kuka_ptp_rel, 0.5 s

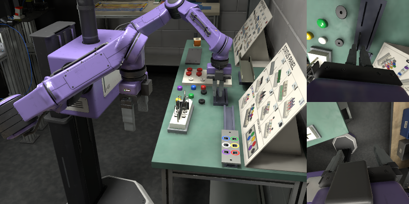R joints 158 79 55 120 -6 -145 100, 362 -339 201, 0 0 -100, 0 -100 0, 94. L joints 125 30 53 94 -35 -86 -7, 527 140 53, 0 0 -100, 99 15 0, 14. Torso joints 655. Camera 662 -1039 672, -29 82 -49, 95 31 -4

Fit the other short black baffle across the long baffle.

R: PTP_REL {A1 -0.06, A2 -0.06, A3 0.01, A4 -0.04, A5 -0.05, A6 0.07, A7 -0.07}
L: PTP_REL {A1 -0.11, A2 -0.08, A3 -0.19, A4 0.13, A5 -0.23, A6 0.42, A7 -0.05}
